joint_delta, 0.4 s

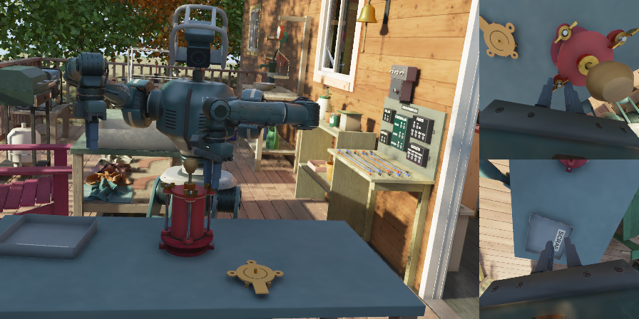R joints 114 18 -105 55 -67 97 -95, 577 -144 296, 0 1 -100, 75 66 0, 22. L joints 102 38 -94 94 -80 93 20, 485 167 199, 0 0 -100, -59 -81 0, 23. Torso joints 384. Base. Camera 1737 418 587, -96 -14 -24, -16 98 7

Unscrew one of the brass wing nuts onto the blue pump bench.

R500499500498500501499500 L523498469500517482954498 T499 B500500500
